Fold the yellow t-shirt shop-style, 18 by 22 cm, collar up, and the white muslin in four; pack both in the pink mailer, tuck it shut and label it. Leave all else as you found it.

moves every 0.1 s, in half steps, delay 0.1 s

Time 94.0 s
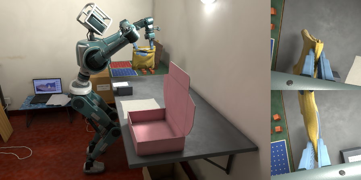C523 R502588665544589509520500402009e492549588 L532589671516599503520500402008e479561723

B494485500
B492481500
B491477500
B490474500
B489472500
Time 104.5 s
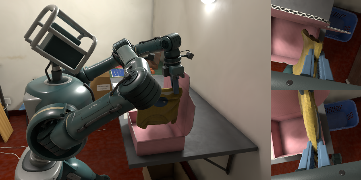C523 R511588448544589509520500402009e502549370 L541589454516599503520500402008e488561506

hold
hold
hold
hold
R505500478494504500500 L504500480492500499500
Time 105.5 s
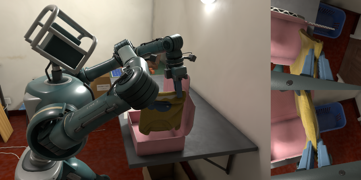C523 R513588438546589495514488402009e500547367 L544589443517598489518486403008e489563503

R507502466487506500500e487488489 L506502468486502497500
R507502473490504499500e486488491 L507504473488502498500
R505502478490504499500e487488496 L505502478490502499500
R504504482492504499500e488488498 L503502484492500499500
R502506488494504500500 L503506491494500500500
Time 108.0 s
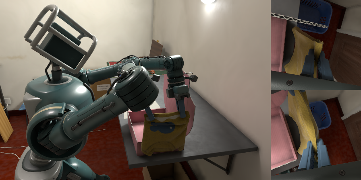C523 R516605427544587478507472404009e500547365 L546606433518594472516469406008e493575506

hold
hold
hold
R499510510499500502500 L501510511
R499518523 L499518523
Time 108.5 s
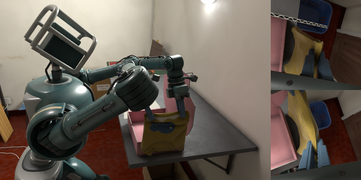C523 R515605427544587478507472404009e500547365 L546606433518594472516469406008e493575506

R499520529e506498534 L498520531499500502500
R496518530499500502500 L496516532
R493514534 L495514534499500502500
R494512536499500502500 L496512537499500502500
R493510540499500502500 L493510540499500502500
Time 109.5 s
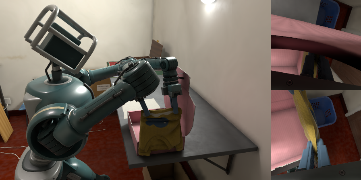C523 R512612448541588477508471405009e503549387 L543614454515595471517469407008e489582524

R492514548 L493514546
R493514546 L493514546
R492516542e492504542 L492518542
R492520537 L494518538
R494522532 L495520534502500501500
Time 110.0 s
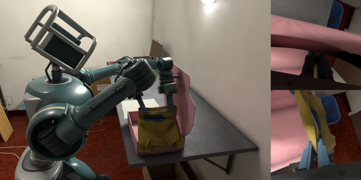C523 R510616460541588477508471405009e502551401 L540618466515595471517469407008e484584535

R494524530502500501500 L494524530
R493528527504498501500 L495528528502500501500
R494530525 L496530526504500501500
R495532522504498501500 L497534522504500501500
R496532520 L496534518504500501500
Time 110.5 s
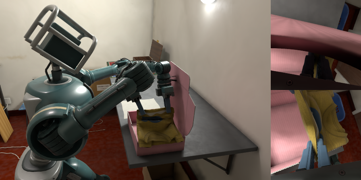C523 R508624468541589479509473404009e501555409 L539625474514595473517471406008e481588541

R499520510 L498520512
R499506504
hold
hold
hold
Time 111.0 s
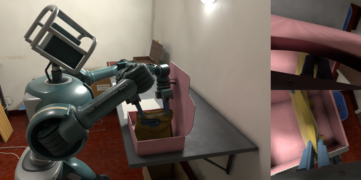C523 R508628470541589480509474404009e502557412 L538629476513596475517473405008e480590543

hold
hold
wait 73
R500504494498502499500 L500504494496500499500
R502510488496502499500 L502508488494500498500
R501514490496502499500 L501512490
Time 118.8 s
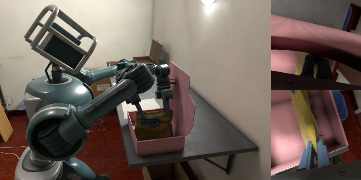C523 R508628470541589479509474404009e502557411 L538629476514595474517472406008e480591543

R500514494 L500514494496500499500
R498518499 L500520500498500499500
R498522506 L499522508
R497526514502498501500 L497526514504500501500
R496530520504498501500 L496530520506500500500
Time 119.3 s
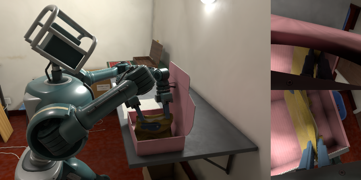C523 R508633469541588478508472404009e502559413 L538634475514595472517470406008e479594544

R495534522506498502500 L495534522506500500500
R494534523506498502500 L496534524506500502500e493506508
R496530524508498501500 L496532526508500503500e493502508
R494528523508496501500 L496530526508498501500e493502508
R494530523508496503500 L496528524508498501500
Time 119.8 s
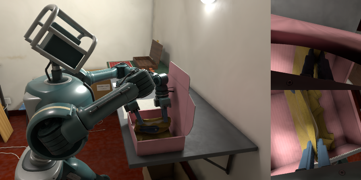C523 R507641475541590483510477403009e503565417 L537643481513597478517476405008e477596546

R494528523508496503500 L496526524508500501500
R496528526510496501500 L494528523510500501500
R494526525510496501500 L494526523510498501500
R494522523509496503500 L496524526509498503500
R494520523509496503500 L496520526509500503500
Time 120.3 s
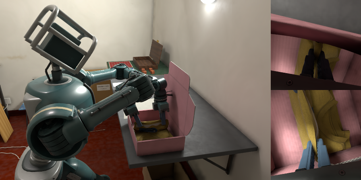C523 R505649482540591492514485402009e503570420 L536650488512598486519484403008e476597548

R496518524508496501500 L496518524510500501500
R494516523508496501500 L494516523510498501500
R494516523509496503500 L496516524510498501500
R494514523509498503500 L497514522509500503500
R494512523509496503500 L497512522509500503500
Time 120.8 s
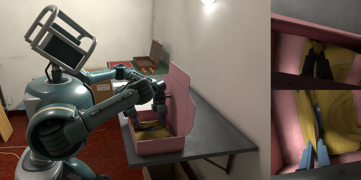C523 R504654488538592501518494402008e503574422 L534655494510599495520494402008e475598549

R496510520508496503500 L497510522510498501500
R498506512506498502500 L497506514
hold
L501502503502500501500
hold
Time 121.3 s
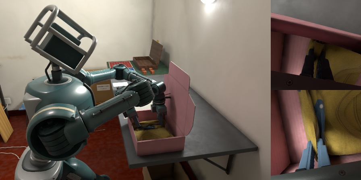C523 R503656492537593507520500402008e503576423 L533657498509600501521500402008e474598549

L500502500
hold
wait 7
R499500496498500499500 L501502496498500499500
R501500490496502499500 L503502491496500499500
R502502488496502501500 L504502489494500498500
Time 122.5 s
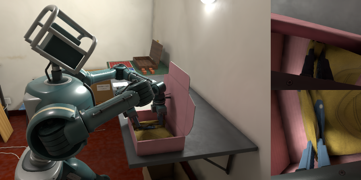C523 R503656492537593507520499402008e503576423 L533657498509600501520499402008e474598549

R502502488496502501500 L504502487494500498500
R503502486496502499500 L503502486494502500500
R503500486496502499500 L503500486
R502500488496502501500 L503502486496500499500
R502502488496502501500 L503502484496500499500
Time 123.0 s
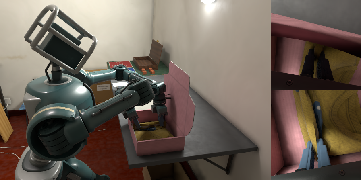C523 R504656488538592502518495402008e504575422 L534657495509599496519495402008e475599548

R504502487496502501500 L503502486496500499500
R504500487 L504502487496500499500
R501500492498500499500
hold
hold
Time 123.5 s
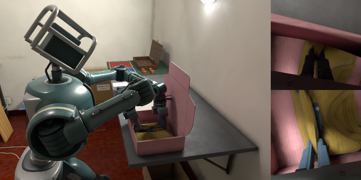C523 R505656485538592499517492402008e504574421 L535657492510599494520492402008e476600547

hold
R499502510506498502500 L499500510506500502500
R495502522511496504500 L497500520512498502500
R494500523511496504500 L497502522512498502500e499484502
R495500522508496503510 L495502522508500501510e496488505
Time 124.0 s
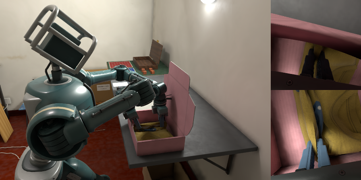C523 R504656487538593503519496402008e504575421 L534657494509600498520496402008e476599547

R495500522506498502500 L497500522504500501500
R496498520502500501517 L497500520502500501520
R499494515 L497496514
R499492510500500500509 L497490509500500500509
R499486508 L499486508
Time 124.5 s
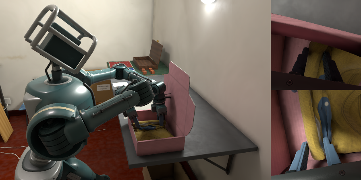C523 R503655493536593507520500402032e503576423 L533657499509600502520500402032e474597549

R500482506 L500482506
R499480504 L499478504
R497476501 L500476500
R499474496 L501474498
R498472493500500500494 L501472498500500500494
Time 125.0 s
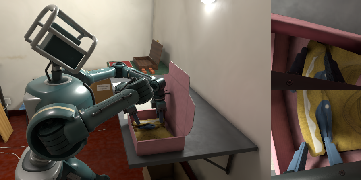C523 R502650494536593507520500402036e503573423 L533651500509600502520500402036e473595550

R495468490 L499468496
R494464485500500500488 L499464496500500500486
R494460481 L500460494
R492460479500500500492 L501458492500500500492
R491456476e497466476 L501456490
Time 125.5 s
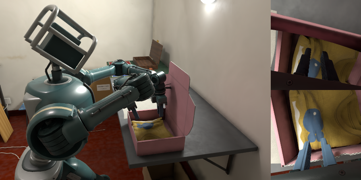C523 R501641491536593507520500402022e503568419 L533642499509600501520500402022e474591550

R490452472 L501452490
R487448468 L500448487e508470488
R489452469 L501452485e509470486
R494470481 L501470490
R498490493500500500497 L501490498500500500497
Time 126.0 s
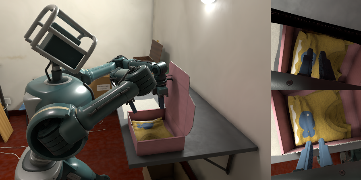C523 R498627483537593508520500402014e503559410 L533629496509600502520500402014e475585547

R500500500500500500497
hold
hold
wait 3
L501500498 B500501500
R501500496 L499500496 B500502500
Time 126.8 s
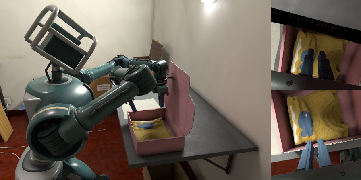C523 R498626482537593508520500402011e503558409 L533627496509600502520500402011e476584547

R500500494 L500500494 B500503500
R501500492 L501500492 B501504500
R501500490 L499500489 B501505500
R502500488 L500502487 B501506500
R501500485 L501500485 B501507501
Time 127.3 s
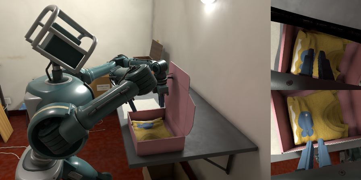C523 R498626482537593508520500402011e504558410 L533627496509600502520500402011e476584548

R499500483 L501500484 B501508501
R500500481 L500500481 B502509500
R501498479 L501500479 B502510500
R501500479 L501500477 B502511501
R501500477 L500500475 B501511501
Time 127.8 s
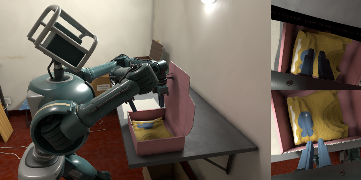C523 R498626482537593508521500402011e505557410 L533627496509600502520500402011e479584549

R500500475 L500500475 B502512500
R501500471500502500500 L501500473 B502513500
R501500473 L501500471 B502514501
R501500471 L501500471 B502515501
R500500468 L500500468 B503515501
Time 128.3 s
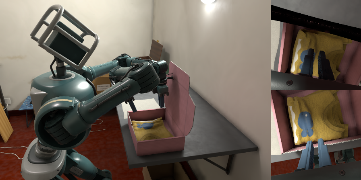C523 R498626482537593508520501402011e506556411 L533627496509600502520500402011e481584552

R502500469 L502502469 B503515501
R502500469 L503500467 B502515501
R501500466 L501500466e513488475 B502516500
R501500466 L499500466500502500500e513490475 B503517500
R501500466 L501500466 B503517501
